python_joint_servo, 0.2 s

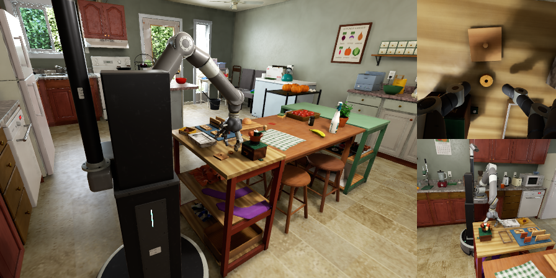R joints 61 36 -23 103 5 52 -117, 169 -537 858, 0 0 -100, 99 17 0, 60, tips 0 -42 176, 30 124 157, 0 41 178, -30 124 157. Torso joints 709. Base. Camera -796 77 1362, 83 -40 -38, -42 -91 3
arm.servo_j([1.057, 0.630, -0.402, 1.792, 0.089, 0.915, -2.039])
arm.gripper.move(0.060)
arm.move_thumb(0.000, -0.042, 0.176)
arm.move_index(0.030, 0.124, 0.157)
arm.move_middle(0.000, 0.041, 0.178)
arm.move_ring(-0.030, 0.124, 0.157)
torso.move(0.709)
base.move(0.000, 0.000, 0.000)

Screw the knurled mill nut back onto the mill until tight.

arm.servo_j([1.070, 0.661, -0.386, 1.795, 0.117, 0.872, -2.039])
arm.gripper.move(0.051)
arm.move_thumb(0.000, -0.037, 0.176)
arm.move_index(0.030, 0.125, 0.157)
arm.move_middle(0.000, 0.036, 0.178)
